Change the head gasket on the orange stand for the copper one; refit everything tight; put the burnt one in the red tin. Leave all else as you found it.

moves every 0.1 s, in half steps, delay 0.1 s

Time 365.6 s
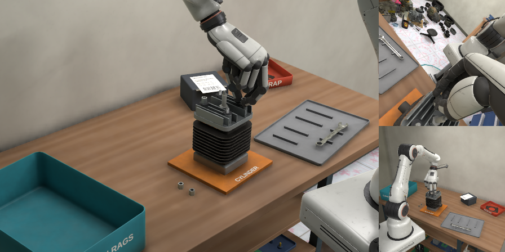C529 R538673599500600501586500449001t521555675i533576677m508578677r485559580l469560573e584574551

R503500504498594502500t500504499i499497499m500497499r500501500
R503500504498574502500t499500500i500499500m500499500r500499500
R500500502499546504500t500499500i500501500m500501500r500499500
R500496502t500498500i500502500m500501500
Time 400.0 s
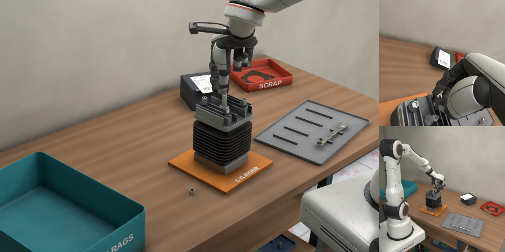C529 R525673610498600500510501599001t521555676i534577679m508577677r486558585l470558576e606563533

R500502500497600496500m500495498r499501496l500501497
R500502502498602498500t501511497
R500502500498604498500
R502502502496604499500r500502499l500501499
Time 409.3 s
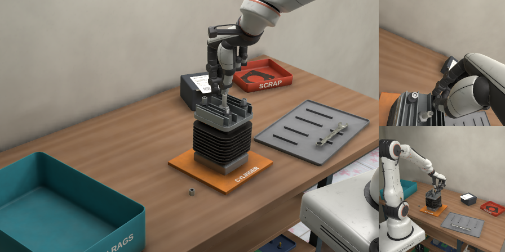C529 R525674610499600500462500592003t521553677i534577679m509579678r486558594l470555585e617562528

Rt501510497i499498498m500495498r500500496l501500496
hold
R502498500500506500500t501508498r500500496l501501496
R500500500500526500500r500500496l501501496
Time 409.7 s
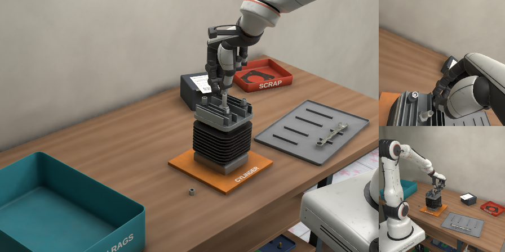C529 R525674610500600499463500593002t521555676i534578678m509579678r486557590l470556581e617562528

R500500500500550500500i499496499r500500496
R500500500500574500500t501509497m499495498r500501496l500501497
R498500500498590498500t501510497i498495498m499494498r500501496l500501497
R498502500498598498500t501511496r500501496l500501497
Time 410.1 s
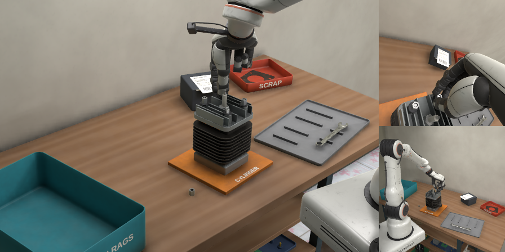C529 R525674610498600499514501599001t521555677i534577678m509578678r486558585l470557576e607563532

R498502500498598498500r500501496l500501497
R500502500497600496500m500496498r499501497l500501497
R500502502497604496500r499501497l500501498
R500502502497606496500
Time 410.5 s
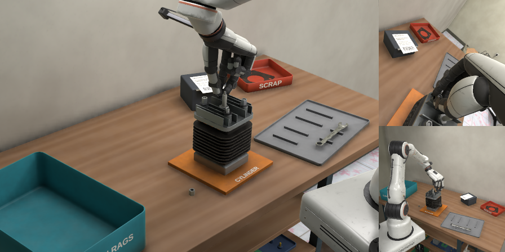C529 R524673610499600501578501563001t521555676i533577678m509577677r486559581l469559573e588570542

R502502502496606499500r500502499
R504502501496606501500
R504502501496604501500
R504502501496604501500
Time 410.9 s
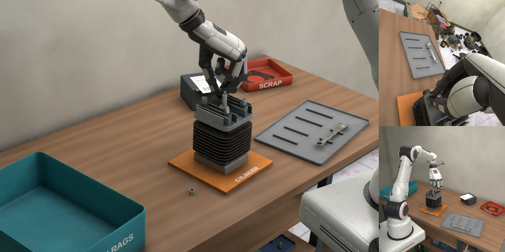C529 R524673611499600501600501498001t521555676i533577678m509577677r486560580l469559572e577578552

R504502501496606501500
R504502501496608501500
R506502501496604503500t500509498i499496499m500497499
R506502499496586503500t500503499i500498499m500499499
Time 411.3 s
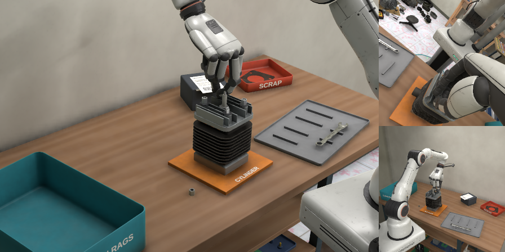C529 R524674611501600501561500421001t521555676i533577678m509577677r486560580l469559572e575586566

R504500499496564503500t500499500i500501500m500501500
R504498499498534502500i500502500
R504494497t501498500i500502500m499502500
R504484497t500498500i500502500m500504500
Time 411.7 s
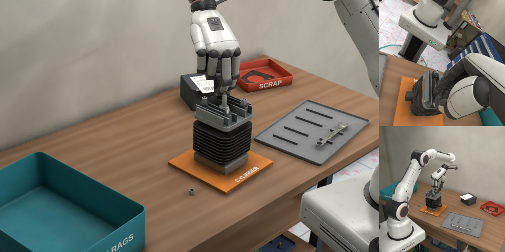C529 R524673611500600499536499407004t521553677i534579678m509577677r486560580l469559572e578586569

R502474498502496502500t500496500i500504500m500506500
R502478498502466502500m500506500
R502492498502432502500t500498500m500503500r500499502l500500503
R499500496502408500500r500497509l500498504
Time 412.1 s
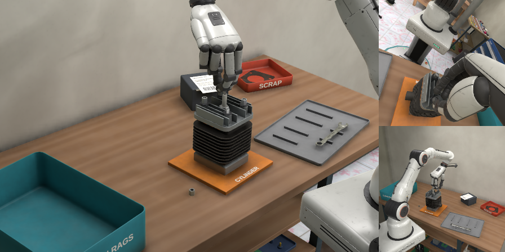C529 R525670611499600500558501419012t521549677i534583678m508584677r486560580l469559573e576585566

R499500496502396498500i500501500l501497509
R499500496502392498500m500500501r500499505
R502502498502390498500r500500503l500500504
R502500498504390497500r500500503l500500503
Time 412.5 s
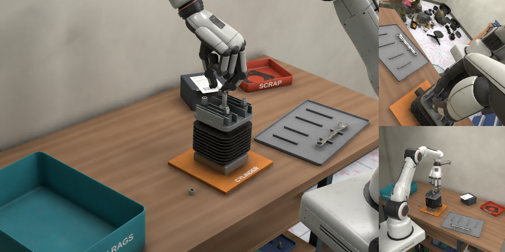C529 R524670611499600499599501484013t521549677i534584678m509584678r486558589l469556581e575581556

R503500495504390499500
R503498495502390500500r500500503
R503498495502390500500r500500503l501500502
R504500497504394499500
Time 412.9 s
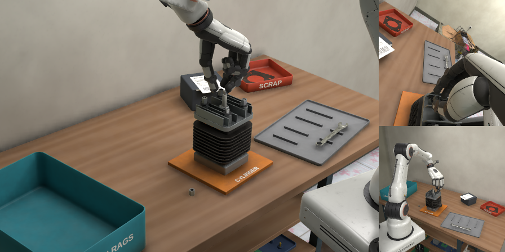C529 R524671610499600499585501553013t521549677i534584678m509584678r486557592l469556583e584572545

R503500495502394502500
R503498495502398502500
R506498497502400502500
R506498499502406502500
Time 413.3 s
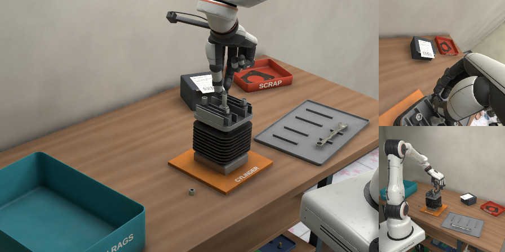C529 R524671610501600499523501597013t521549677i534584678m509584678r486557594l470556585e603564535

R506498499503416504500
R506500499503432504500t500504500i500496500m500495500
R504510501503458504500t500505500i500495500
R502516502501480504500t500505500i500495500m500494500
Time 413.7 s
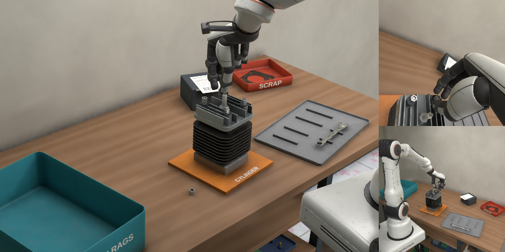C529 R525672610500600500464500593007t521552677i534581678m509580678r486557594l470556585e617562528

R502512500500494502500t500505500i500495500m500494500
Rt500499500i500495500m500500499
Ri500494500
Rt500505498i499499499m500497498r500500499l500500499
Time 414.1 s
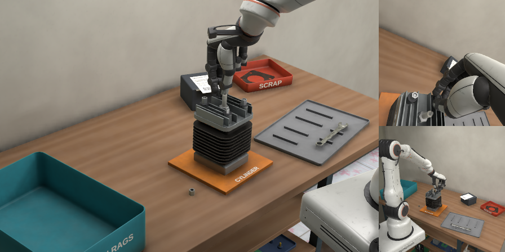C529 R525674610500600500462500592003t521553677i534577679m509579678r486557594l470556585e617562528

Rt501510497i498497498m500494498r500500496l500500496
Rl501500496
Rr500500496l501501496
R502498500r500500496l501501496
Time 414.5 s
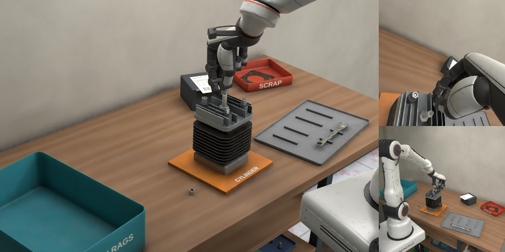C529 R525674610500600500462500592001t521554676i533577678m509578678r486557590l470556581e617562528

R502498500500508500500r500500496
R502500500498528500500r500501496l500501497
R500500500498552500500r500501496l500501497
R500500500498576500500i499496498m500495498r499501496l500501497
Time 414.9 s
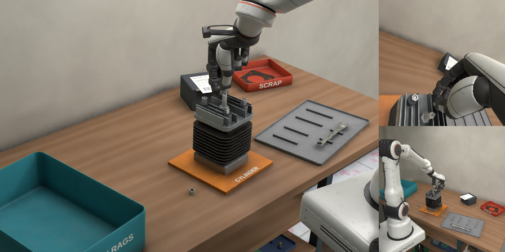C529 R525674610499600499476500597001t522555676i533577678m509578678r486558585l470557577e616562528

R500500498500590498500t500510497i499495498m500494498r499501496l500501497
R500500500500598498500t500511497l500501497
R498502500498602498500r500502498
R500502500496602499500r500502498
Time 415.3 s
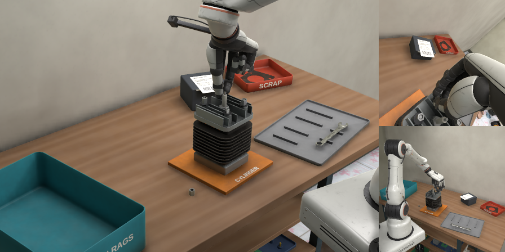C529 R525674610498600501543500590001t521554677i534577678m509577678r486559581l469559573e602564535

R500502500496602499500
R500502500496606499500
R500504502496606499500
R502504502496606499500
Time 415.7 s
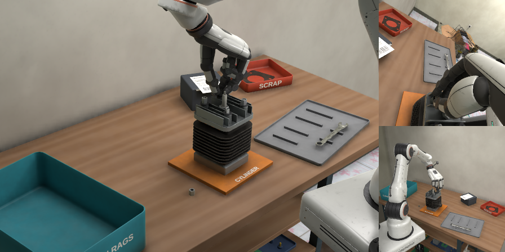C529 R524673611499600501597501525001t521555677i534577678m509577678r486560580l469559573e579575549

R502504502496606501500
R504504501496604501500
R504504501496606501500
R504504501496606503500
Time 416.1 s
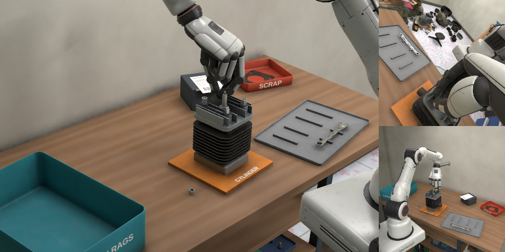C529 R524673611501600501591500458001t521554677i533576678m509577678r486560580l469559573e573583559

R504504501497602505500t501509497i500498499m499495498
R504502501496586503500t501503499i500499500m500498499
R502502500498560502500t501500500i500501500m500499500
R502500498500532502500t502499500i500502500m500501500
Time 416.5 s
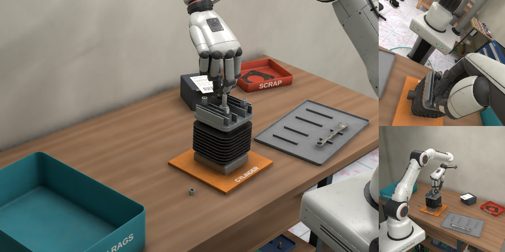C529 R525673611501600499544499410002t519553677i534576678m510578678r486560580l469559573e576587568

R502496498t502498500i500503500m499501499
R500484498t501498500i500503500m499502499
R500474498504496501500t501496499i500505500m499505498r500499502l500499502
R502478498504476501500t500497500i500506500m499505499r500496504l500498505
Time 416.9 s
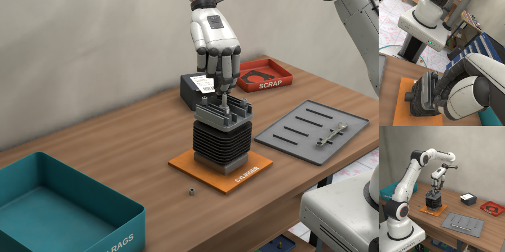C529 R524671611500600498537498407007t521551677i534579678m509580678r486560580l469559573e578586569

R502492500502454502500i500504500r500498508l500498504
R500500498502426502500r500499506l501498508
R500502498502406500500t501501500m500500501r500500504
R499500496502394498500r500500503l501499506
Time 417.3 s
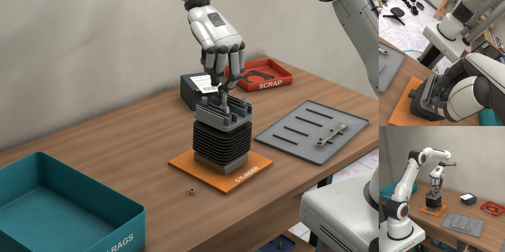C529 R524670611499600500578501438015t521548677i534584678m508585678r486557588l469556581e574585563

R501500496502392498500r500500503
R501500496502390500500r500500503
R502500498502390500500r500500503l501500501
R502500498504390499500r500500503
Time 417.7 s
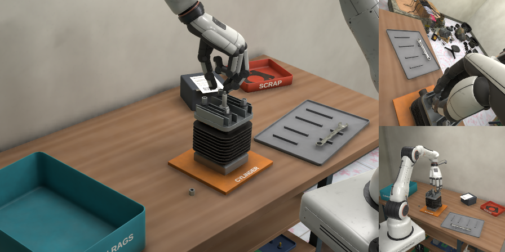C529 R524670611499600499599501514014t522549677i534584678m509584678r486557592l470556584e578577551

R503500495504392499500
R503498495502412500500
R503498495502432500500t500503500m500497500
R502510498502458500500t500505500i500497501m500494500
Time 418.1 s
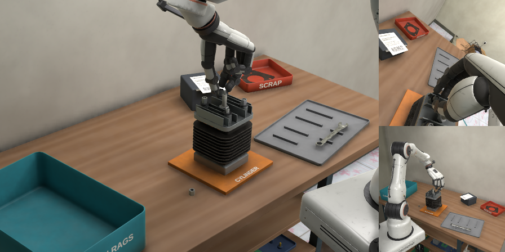C529 R524671610500600499569501572013t522549677i534584678m509584678r486557593l470556584e591568540

R502522498502476500500t500505500
R502518500t500505500i500496500m500494500
R502506500500498502500t500502500i500493500m500499500
Rt500504498i499497499m500499499
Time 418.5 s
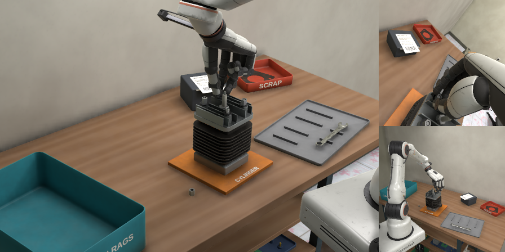C529 R524673610500600500561500579005t522553677i534581678m509579678r486557594l470556584e593567539

Rt500508497i499496498m500497498r500500497l500501497
R502504500500502500500t501514495i498495497m500494497r500500496l501500496
R502502500500520500500t503524491i498489496m500489495r500500496l501500496
R502502500498544500500t505536484i496483493m499484492r500500496l501501496
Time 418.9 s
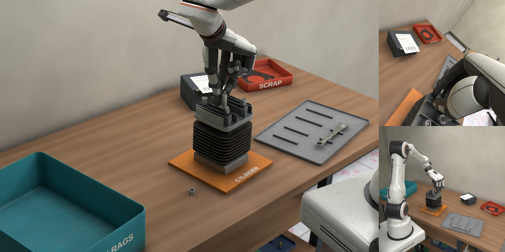C529 R524674610500600500565500576002t521555676i534579678m509578677r486557590l470556581e592568540

R502502502498574500500t505536484m499483492r500500496l500501496
R503502504498594500500i496483493r500501496
R505502503498588498500t507534485i496481492r500501496l500501497
R507502503498570500500r499501496l500501497
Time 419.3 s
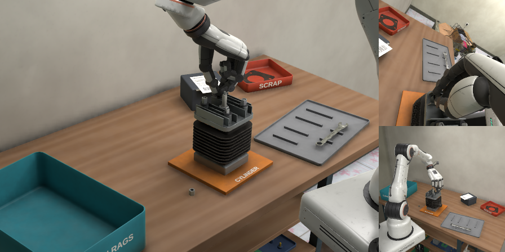C529 R523674610499600500595500532000t520559675i534579678m508568673r486557585l470557577e582573546

R509502503498560500500
R511502502498562500500i494480492m499493497r499501497l500501497
R511502502496568501500
R510502500496574501500t508533485r500502498l500501498
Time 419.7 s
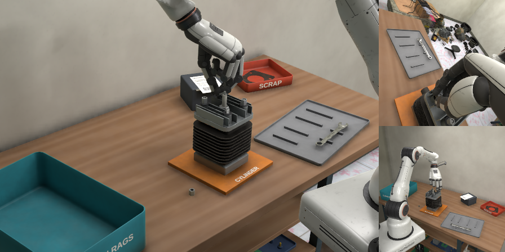C529 R523674611500600501598500480000t518560675i534577678m508566673r486558581l469559573e573582557

R510504498496576501500
R510504498498576500500t511533485i495483493m500494496r500502499
R512504496496576501500t508533485i495484493
R512504496496576503500
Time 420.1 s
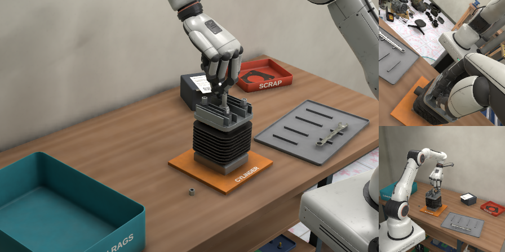C529 R523674612501600501572500431000t517560674i535575677m508566673r486560580l469559572e573587565

R511504494496572503500
R511504492494566503500
R511502492494542503500
R509502490494520503500
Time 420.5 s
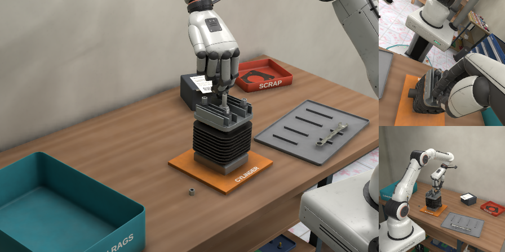C529 R524674613501600502539501408000t516562674i535573677m508568673r486560580l469559572e577586568

hold
R509504490
Rm499492496
Rt508523490i498496498m499497498r500500502l501499502
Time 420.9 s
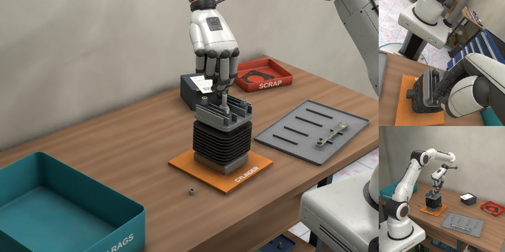C529 R524673613500600501535501406000t516562674i532567674m508566673r486560580l469559572e578586569

Rt507505498i501507502m500507502r500496505l502496504
Rt506491503i502514504m501515505r500496509l501497510
Rt501490502i502515504m501516505r500498511l500498506
Rt502491502m502517506l500500504
